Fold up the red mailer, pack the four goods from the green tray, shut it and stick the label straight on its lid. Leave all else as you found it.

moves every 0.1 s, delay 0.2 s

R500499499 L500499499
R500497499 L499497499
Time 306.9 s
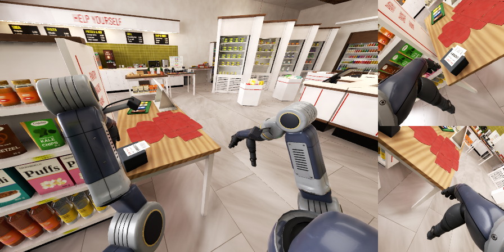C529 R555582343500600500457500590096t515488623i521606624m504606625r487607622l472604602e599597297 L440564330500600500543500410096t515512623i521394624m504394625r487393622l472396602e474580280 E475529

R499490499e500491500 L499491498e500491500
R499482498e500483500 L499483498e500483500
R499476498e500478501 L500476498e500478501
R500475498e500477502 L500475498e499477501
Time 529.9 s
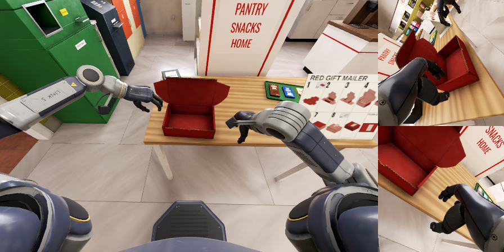C552 R551600320501600501499499600065t515507624i523587626m507587625r490540566l478539559e614589270 L460594348521595523404525488041t514481624i523425625m506425625r490459566l479461560e382550272 E500552

L479485490498496494500
L479485490497496494500t501505500i500495500m500495500
L479485490497496493500
L478486490498497493500t500505500i500495500m500495500
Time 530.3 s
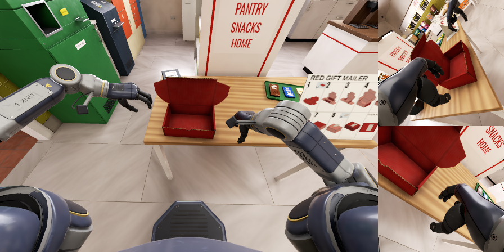C552 R551600321501600501499499600065t515507624i523587626m507587625r490540566l478539559e614589271 L450587344530593521408534482052t515487624i524420625m506420625r490459566l479461560e378552262 E500552

L478486490498497494500t500504500
L484489492498497495500
L493494496
hold
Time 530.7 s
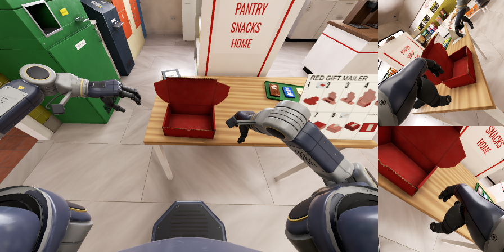C552 R551600321501600501499499600065t515507624i523587626m507587625r490540566l478539559e615589271 L442582340538590520412542476061t515491624i524415625m506415625r490459566l479461560e376554254 E500552

hold
hold
hold
hold
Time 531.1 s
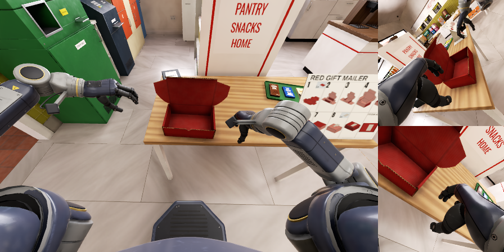C552 R551600321501600501499499600065t515507624i523587626m507587625r490540566l478539559e614589271 L441581340538590520413542476062t515492624i524415625m506415625r490459566l479461560e376554254 E500552

R501500498 L500500497
hold
hold
L501499499
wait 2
L502497501501500499500
L505491504504500497500
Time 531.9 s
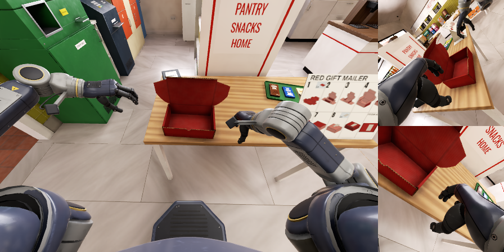C552 R551600320501600501499499600065t515507624i523587626m507587625r490540566l478539559e615589270 L441581340538590520413542476062t515492624i524415625m506415625r490459566l479461560e376554253 E500552

L509482508508499494500e500504501
L513473511512498490500e500503500
R501499499 L515463515515496487500e500501501
L515454517518495485500e500502501
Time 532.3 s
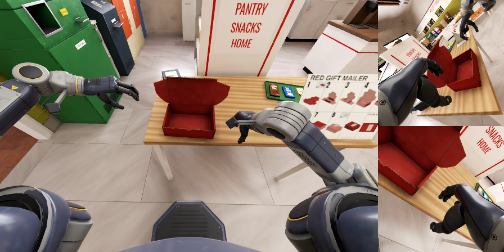C552 R551600320501600501499499600065t515507624i523587626m507587625r490540566l478539559e615589270 L444576343544586528416550479062t515492624i524415625m506415625r490459566l479461560e376555254 E500552

L514446519520492483500e500505501
L509439520521489481500e501507503
L502435519520487480500e501505504
L494434518518484479500e501506503
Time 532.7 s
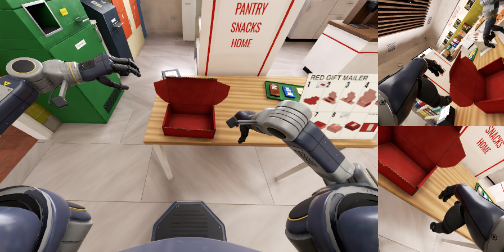C552 R552600320501600501499499600065t515507624i523587626m507587625r490540566l478539559e615589270 L451553352557562554432573488062t515492624i524415625m506415625r490459566l479461560e376556255 E500552

L486438517515481479500e501508503
L479445515511479480500e501509503
L474456514506478482500e501509503
L472468512500478484500e501507503
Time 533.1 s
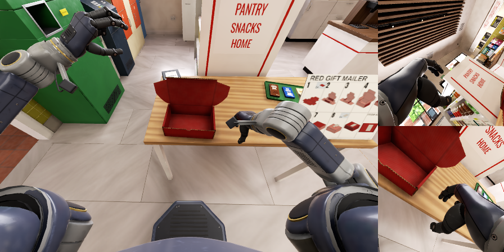C552 R552600320501600501499499600065t515507624i523587626m507587625r490540566l478539559e615590270 L447525362554528580460591495062t515492624i524415625m506415625r490459566l479461560e377558255 E500552

L474482510494480486500
L478496507489483490500e502510505
L484506504486487493500e502508505
L492515499483491497500e502508505
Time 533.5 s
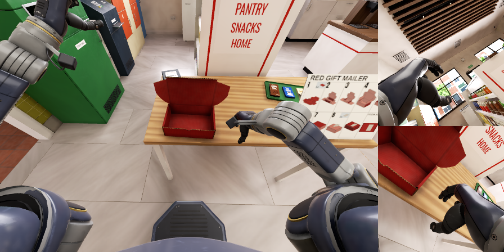C552 R552600320501600501499499600065t515507624i523587626m507587625r490540566l478539559e615589270 L434513368532522592484597482062t515492624i524415625m506415625r490459566l479461560e377561256 E500552

L499521495482495500500e501506503
L505524491482499502500e502504504
L509525488482501504500e501503503
L512524485484503505500e502502504
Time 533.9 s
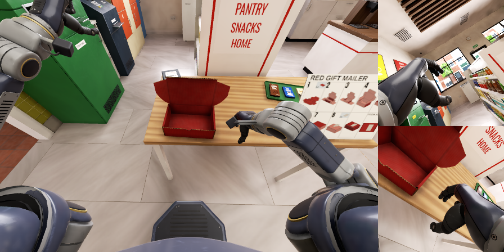C552 R552600320501600501499499600065t515507624i523587626m507587625r490540566l478539559e615589270 L431521367523545587491589456062t515492624i524415625m506415625r490459566l479461560e377563257 E500552

L513521484486505505500e500502501
L512517485489506505500e501499502
L510513487492505504500e501500502
L507508490494503503500e501499503
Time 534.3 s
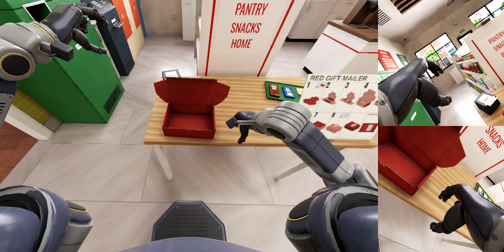C552 R552600320501600501499499600065t515507624i523587626m507587625r490540566l478539559e615589270 L436532361523565573482576438062t515492624i524415625m506415625r490459566l479461560e378565258 E500552

L504504495497502502500
hold
L500500499
hold
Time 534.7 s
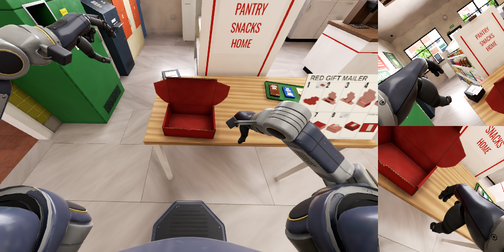C552 R552600320501600501499499600065t515507624i523587626m507587625r490540566l478539559e615589270 L439536357524571567476571434062t515492624i524415625m506415625r490459566l479461560e378565258 E500552

hold
E497499
E480494
E451485
E417476
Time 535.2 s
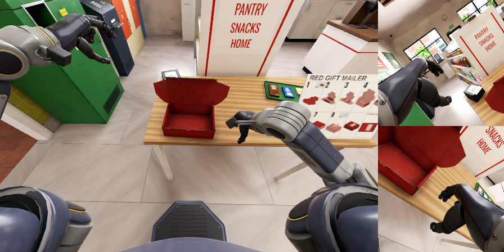C552 R550600321501600501497499600065t515507624i523587626m507587625r490540566l478539559e614590272 L436536356522571567478571433062t515492624i524415625m506415625r490459566l479461560e377565255 E499552

E387467
E367461
E359459
E364461
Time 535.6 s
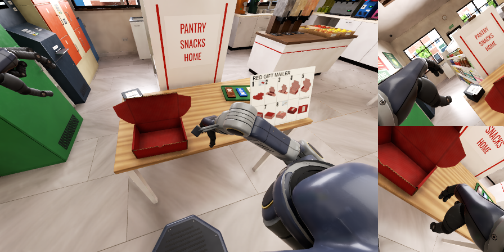C544 R506603330501600501455499589065t515507624i523587626m507587625r490540566l478539559e585592313 L389539314492571570508571430062t515492624i524415625m506415625r490459566l479461560e377568199 E474544

L501499499 E382466
E411474
E447485
hold
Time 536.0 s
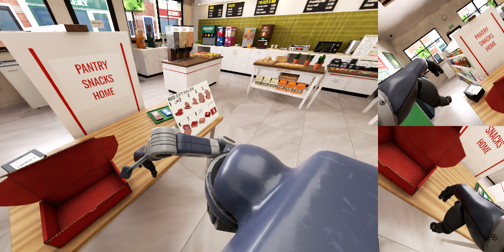C535 R452607316500600501416499554065t515507624i523587626m507587625r490540566l478539559e529596341 L360543241457571556543571444062t515492624i524415625m506415625r490459566l479461560e409572136 E443535

hold
hold
hold
hold
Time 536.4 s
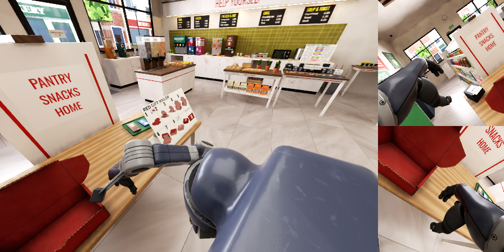C534 R445608311500600501411499546065t515507624i523587626m507587625r490540566l478539559e519597342 L359544228452571552547571448062t515492624i524415625m506415625r490459566l479461560e417572128 E438534

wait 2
B499494500
B496485500
B494474501
B492463501
B489454501
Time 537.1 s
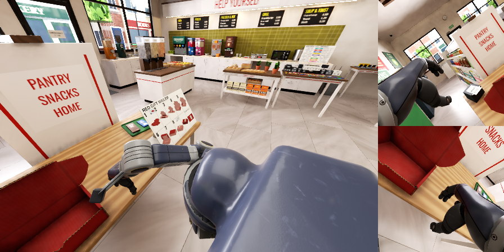C534 R445608311500600502411499546065t515507624i523587626m507587625r490540566l478539559e521597345 L359544228453571553548571448062t515492624i524415625m506415625r490459566l479461560e420572131 E438534

B487448501
B486442501
B486438501
B486437501
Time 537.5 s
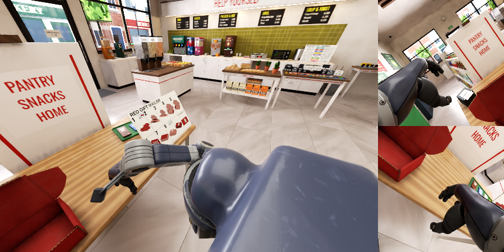C534 R445608311500600501411499546065t515507624i523587626m507587625r490540566l478539559e521597345 L359543229452571552547571448062t515492624i524415625m506415625r490459566l479461560e420572131 E438534

B485437501
B485439501
B487443501
B489449501
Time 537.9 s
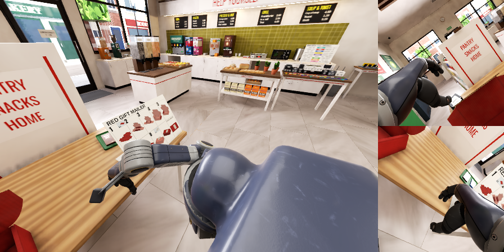C534 R445608310500600501411499546065t515507624i523587626m507587625r490540566l478539559e521597345 L359544228452571552547571448062t515492624i524415625m506415625r490459566l479461560e420572130 E438534

B490457501
B492466501
B494475500
B496485500
